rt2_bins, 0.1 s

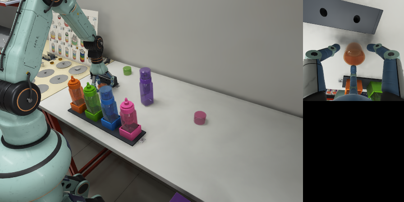R 399 175 36, 0 0 -100, -18 -98 0, 75, tips 0 -46 147, 40 23 147, -39 22 146. Base. Camera -105 -773 671, 55 59 -59, 71 -70 -5

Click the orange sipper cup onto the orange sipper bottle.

0 128 128 128 128 128 128 119 128 128 128 128 128 128 128 128 128 128 128 128
